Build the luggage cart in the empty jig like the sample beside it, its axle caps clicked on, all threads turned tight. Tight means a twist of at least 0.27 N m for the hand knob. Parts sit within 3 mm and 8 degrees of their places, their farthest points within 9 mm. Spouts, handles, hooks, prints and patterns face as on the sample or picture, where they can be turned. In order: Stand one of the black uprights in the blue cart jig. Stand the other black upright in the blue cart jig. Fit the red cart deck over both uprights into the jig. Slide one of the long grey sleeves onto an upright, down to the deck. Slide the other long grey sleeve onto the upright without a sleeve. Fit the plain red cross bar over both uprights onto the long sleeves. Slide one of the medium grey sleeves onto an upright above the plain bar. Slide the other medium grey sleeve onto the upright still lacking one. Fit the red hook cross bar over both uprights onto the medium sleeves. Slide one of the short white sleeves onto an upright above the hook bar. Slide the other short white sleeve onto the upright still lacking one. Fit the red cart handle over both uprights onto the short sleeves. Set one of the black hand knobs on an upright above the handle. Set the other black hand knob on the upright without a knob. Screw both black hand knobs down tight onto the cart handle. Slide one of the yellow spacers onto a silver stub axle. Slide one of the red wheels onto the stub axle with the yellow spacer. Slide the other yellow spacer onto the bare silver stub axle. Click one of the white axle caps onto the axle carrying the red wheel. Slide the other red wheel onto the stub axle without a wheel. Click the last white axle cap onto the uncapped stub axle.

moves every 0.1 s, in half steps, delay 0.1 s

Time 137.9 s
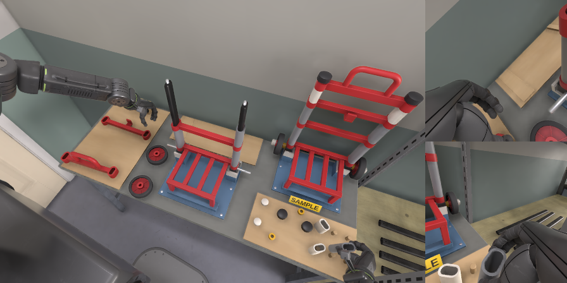C556 R600688281490581557598498520034t513514604i520559605m506562605r492534551l483533546e550613195 L437678393496597478453479415031t513483604i520439606m506439605r491466555l482467550e371590353

R409406571508490498500t501515497m500491497r500500498l500500498
R406408574508490500500r500500498
R404412575508490500500r500501498l500501498e510486508
R404412575508490500500e512492515
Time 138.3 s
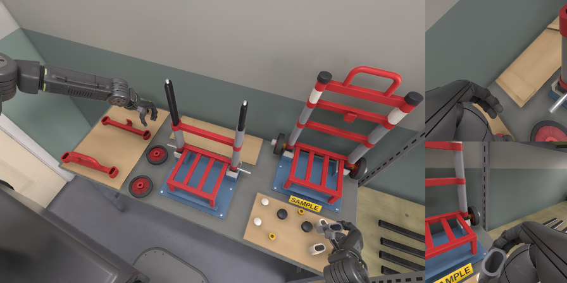C556 R586673293488579560597496524033t513515604i520559605m505562605r492534549l482533544e551609194 L437678393496597478453479415031t513483604i520439606m506439605r491466555l482467550e371590353

R404412575508490498500e512502522
R403414573508488498500e512510528
R403414573508486498500r499501499l500501500
R403412571506484498500
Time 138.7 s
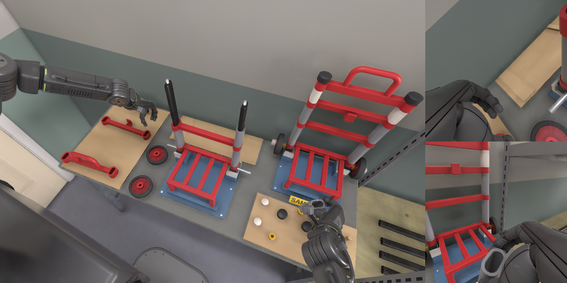C556 R570659305486577562595494529033t513515604i520559605m506562605r492535548l482534543e553610198 L437678393496597478453479415031t513483604i520439606m506439605r491466555l482467550e371590353

R402412569504482499500
R400410570504480499500
R400410568502478499500
R399408566500476500500
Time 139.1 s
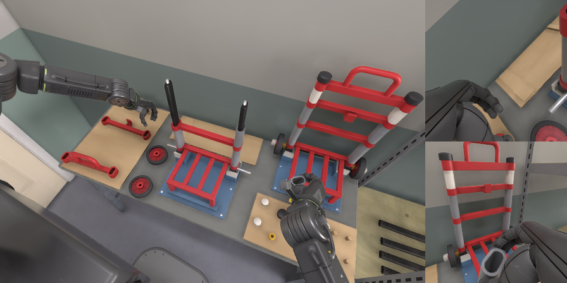C556 R555645317481576562592493538033t513515604i520559605m506562605r491535547l482535543e553617207 L437678393496597478453479415031t513483604i520439606m506439605r491466555l482467550e371590353

R399408564499474498500
R398408562498472499500
R398406560498470499500e512508617
R397406558496468499500e521476621
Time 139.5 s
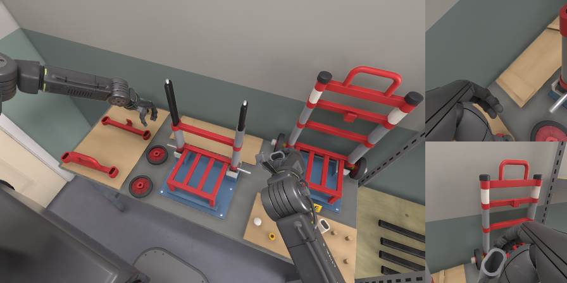C556 R539631327473577558586492550033t513515604i520559605m506562605r491535547l482535543e554623224 L437678393496597478453479415031t513483604i520439606m506439605r491466555l482467550e371590353

R397406558494466500500e526446623
R398410560493466498500e525428626
R396412562493466498500e519416625
R397416564494466500500e506410625
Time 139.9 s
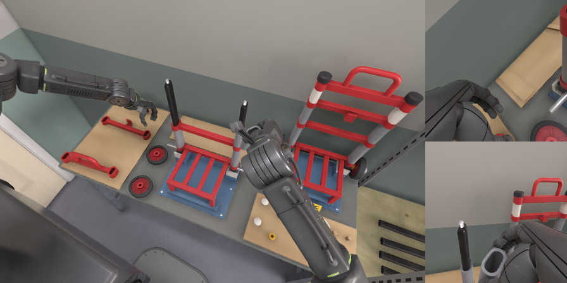C556 R522616337464579550576494565033t513515604i520559605m506562605r491535547l482535543e558613244 L437679393496597478453479415031t513483604i520439606m506439605r491466555l482467550e371590353

R396418569494468500500e497402621
R395422573496468499500e487394615
R394426576496468499500e479388607
R393432580496468501500t500514497i499495499r500501499e465384602
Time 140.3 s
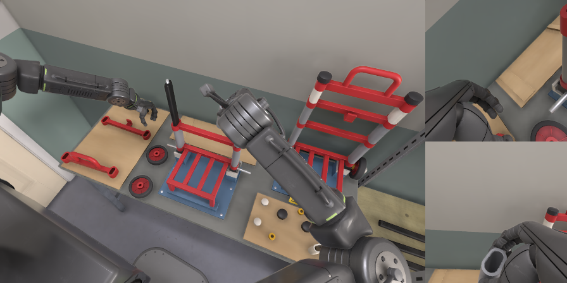C556 R507605346458581540564495577033t513515604i520559605m506562605r491535547l482535543e558601259 L437679393496597478453479415031t513483604i520439606m506439605r491466555l482467550e371590353

R393436582496470501500e455386595 Le504496501
R394442586496472501500e440400594
R395446588498472501500e427424594
R399454587499472502500
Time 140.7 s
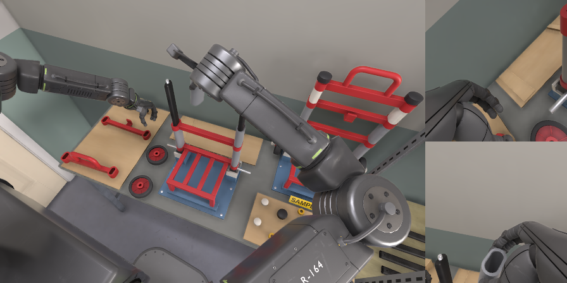C556 R487594361452583529548498588033t513515604i520559605m506562605r491536547l482535543e548580279 L437679393496597478453479415031t513483604i520439606m506439605r491466555l482467550e371589353

R405462581499474502500
R419478569499478502500
R438496554501484502500
R460512535
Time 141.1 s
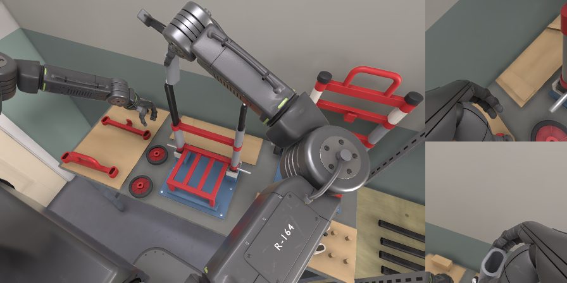C556 R473589372448583520536500593033t513515604i520559605m506562605r491536547l482535543e538576288 L437679393496597478453479415031t513483604i520439606m506439605r491466555l482467550e371589353

R480524518503496503500
R495524505t500512498i499496499m500492497
Rt500510499i500497500m500493498
hold
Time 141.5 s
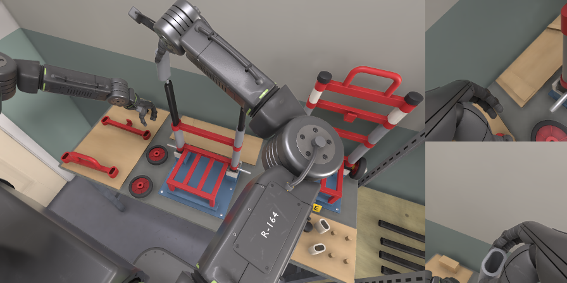C556 R468592377447583518532499595033t513514604i520559605m506562605r491536547l482535543e534578292 L437679393496597478453479415031t513483604i520439606m506439605r491466555l482467550e371589353

hold
hold
hold
hold
R503498495
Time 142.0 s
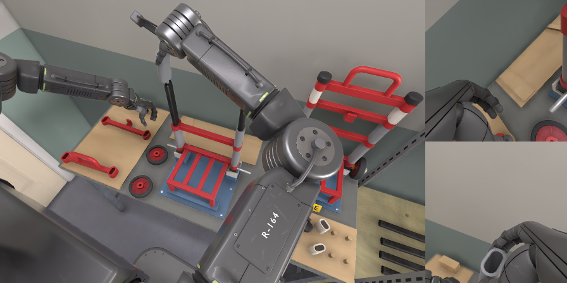C556 R468593377447582519532499595034t512514604i520559605m506562605r491536547l482535543e534579292 L437679393496597478453479415031t513483604i520439606m506439605r491466555l482467550e371589353

R505498495
hold
hold
hold
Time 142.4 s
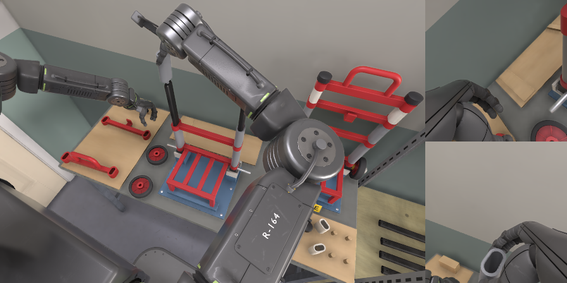C556 R469593377447582519532499595034t512514604i520559605m506562605r491536547l482535543e534579292 L437679393496597478452479415031t513483604i520439606m506439605r491466555l482467550e371589353

R498498499498488492500
R496500499496478486500
R496502499496478486500
R498506499
R501510498
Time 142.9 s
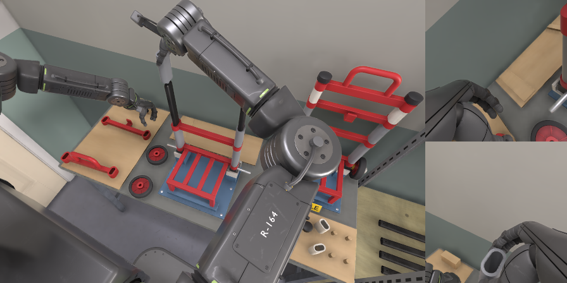C556 R468593377450586512523499597034t512514604i520559605m506562605r491536547l482535543e532578293 L437679393496597478452479415031t513483604i520439606m506439605r491466555l482467550e371589353

R501516496
R501520496
R501522496e502508499
R501526498e502510499
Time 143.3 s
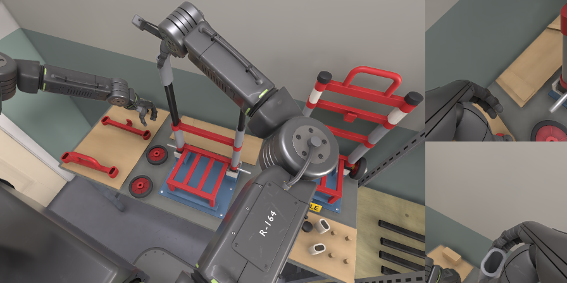C556 R468596377451586512522499598034t512514604i520559605m506562605r491536547l482535543e533579293 L437679393496597478453479415031t513483604i520439606m506439605r491466555l482467550e371589353

R501534498e505514497
R501552496
R501574496
R501594496
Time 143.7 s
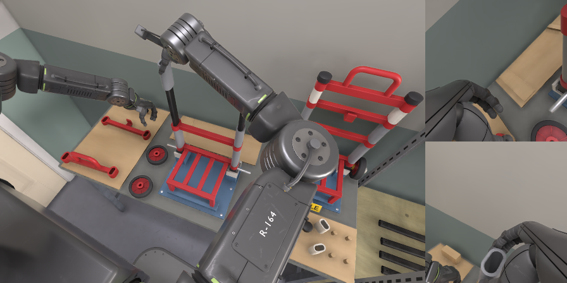C556 R468603377450586512522499598034t512514604i520559605m506562605r491536547l482535543e534583293 L437679393496597478452479415031t513483604i520439606m506439605r491466555l482467550e371589353

R501612496
R501618496
R501622496e498562494
R501618496
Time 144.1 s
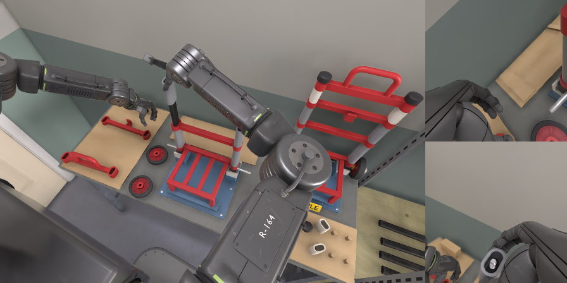C556 R468618377451586512522499598034t512514604i520559605m506562605r491536547l482535543e534591292 L437679393496597478452479415031t513483604i520439606m506439605r491466555l482467550e371589353

R501610496
R501592496
R501574496500500500500t502511498i499497499
R501552496
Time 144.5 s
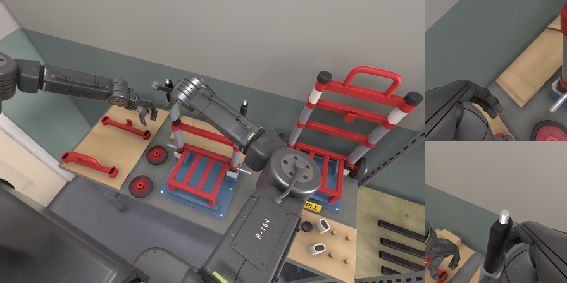C556 R468637377450586512522499598034t512514604i520559605m506562605r491536547l482535543e533602290 L437679393496597478453479415031t513483604i520439606m506439605r491466555l482467550e371589353

R501536496
hold
hold
Rt500510499
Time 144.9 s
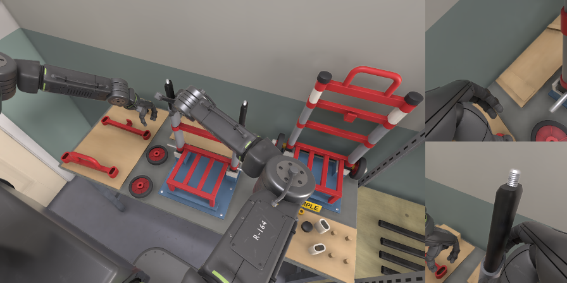C556 R468643377450586512521499598034t514514604i520559605m506562605r491536547l482535543e533605290 L437679393496597478453479415031t513483604i520439606m506439605r491466555l482467550e371589353

Rt500512498
Rt499510499
Rt499512498
Rt500506499i500498500m500496499
R503500497t501500500i500501500m500500501
Rt500499500m500501500
Rt500499500i500502500m500502500
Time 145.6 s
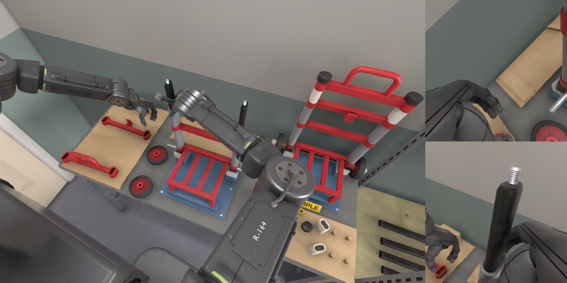C556 R468643377451586512522499598036t514513604i520560605m506563605r491536547l482535543e533605290 L437679393496597478452479415031t513483604i520439606m506439605r491466555l482467550e371589353

Rt500498500i500502500m500502500
Rt500497500i500503500m500503500
Rt499492500i500511500m500508500r500499503l500499502
R501496496t499495500
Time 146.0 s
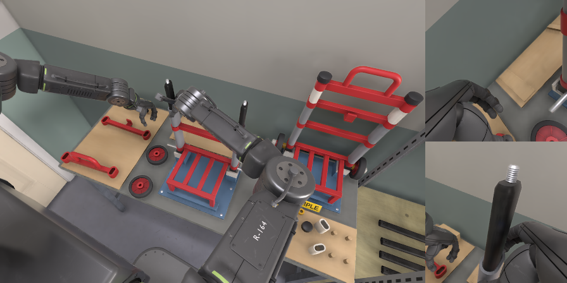C556 R468644377450586511522499598045t514509605i520565605m506567605r491536547l482535543e533605290 L437679393496597478452479415031t513483604i520439606m506439605r491466555l482467550e371589353

Rr500498506l501498505
Rm499502500r500500503l500499503
R507496496r500500503l500500503
R519492493501500502500r500500502l500500501
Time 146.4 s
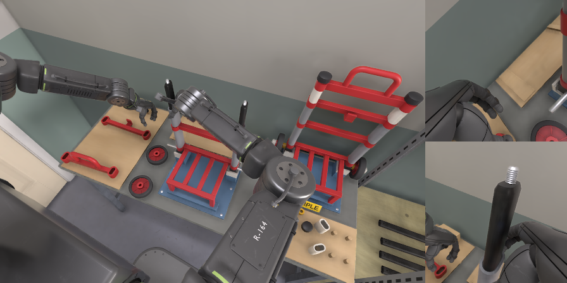C556 R468643377450586511522499598054t513506604i520572605m505572605r491535552l482533548e533604290 L437679393496597478452479415031t513483604i520439606m506439605r491466555l482467550e371589353

R534486489503500503500l500500501
R550480485r500500502l500500501e535488474
R561482474e544488464
R570488459502500499500r500500501l501500501e554484453
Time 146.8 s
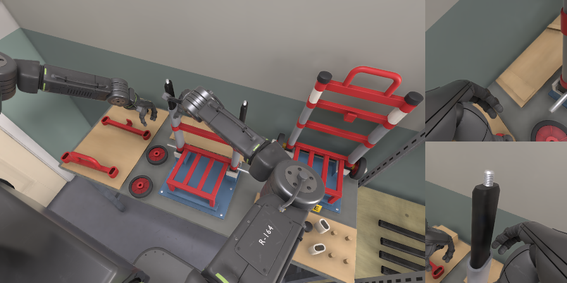C556 R475641375449585513522499598054t513506604i520572605m505572605r491535555l481533549e538603286 L437679393496597478452479415031t513483604i520439606m506439605r491466555l482467550e371589353

R572504436498500494500r500499501
R570524413497500490500
R563544394494502487500
R556558382494502485500
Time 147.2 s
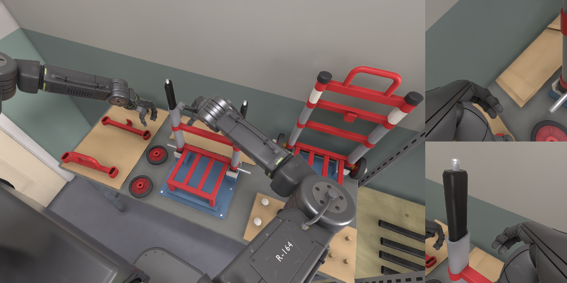C556 R486644364453587512522498598054t513506604i520572605m505572605r492534556l482533550e548603275 L437679393496597478452479415031t513483604i520439606m506439605r491466555l482467550e371589353

R553566379494502485500
R553570380492502484500
R559576387491502482500e537512412
R568578397491502482500e531508415
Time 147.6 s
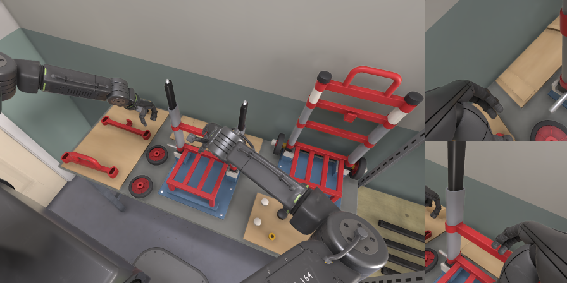C556 R496655345461592510524499597054t513506604i520572605m505572605r492534556l482533550e556606260 L437678393496597478452479415031t513483604i520439606m506439605r491466555l482467550e371589353

R580582411491502480500e526506419
R592582426491504480500e522502426
R603582442491504480500
R612580456491506480500
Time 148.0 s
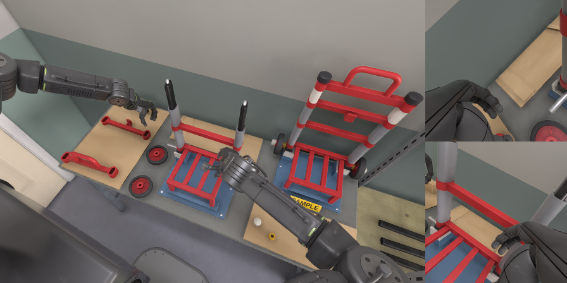C556 R508666334470595507525501597054t513506604i520572605m505572605r492534556l482533550e559607250 L437678393496597478452479415031t513483604i520439606m506439605r491466555l482467550e371589353

R617580467492504479500
R618578471492506479500
R617576473493506481500
R613574472493506483500e502502483
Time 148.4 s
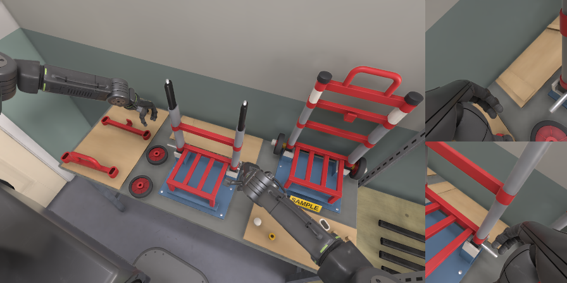C556 R527679328481598503528503596054t513506604i520572605m505572605r492534556l482533550e560607242 L437679393496597478453479415031t513483604i520439606m506439605r491466555l482467550e371589353

R605566474494506485500
R589556477497506488500
R570544482498504492500
R550532485498504494500
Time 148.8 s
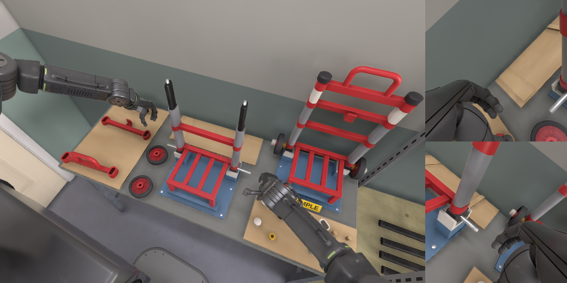C556 R543690324488599501531503595054t513506604i520572605m505572605r492534556l482533550e561608239 L437678393496597478453479415031t513483604i520439606m506439605r491466555l482467550e371589353

R530520490
R515510494
hold
hold
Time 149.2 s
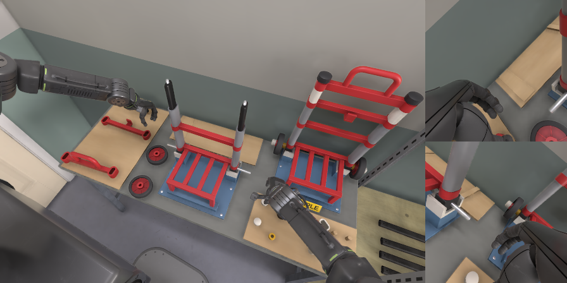C556 R549694323490599500533503594054t513506604i520572605m505572605r492534556l482533550e560609239 L437678393496597478453479415031t513483604i520439606m506439605r491466555l482467550e371589353

hold
R499498498
hold
R499494498 L499494498
R499480498e499482504 L499482498e505482503
R498462499e500462506 L499462498e505462503
R498444499e501446504 L499444498e504446501
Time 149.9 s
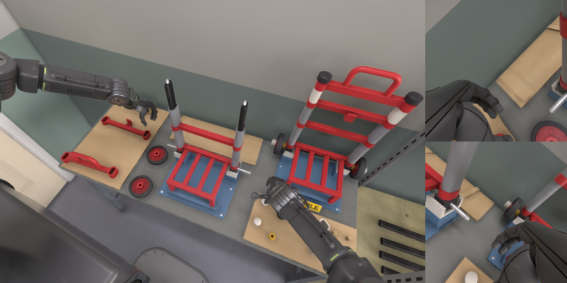C556 R549691323490599500533503594054t513506604i520572605m505572605r492534556l482533550e560607238 L437676393496597478453479415031t513483604i520439606m506439605r491466555l482467550e371587353

R498436499e501440502 L498434499e500442500
R499434498e501440502 L497434497e500442500
R499436498e501440502 L497436497e502442501
R499446498e499446504 L499448496e507446502
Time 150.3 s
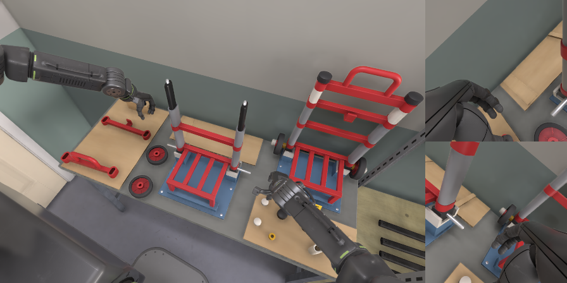C556 R549682323490599500533503595054t513506604i520572605m505572605r492534556l482533550e561599238 L437667393496597478453479415031t513483604i520439606m506439605r491466555l482467550e371580353

R499464498e498460507 L499464498e509460504
hold
hold
R498498499
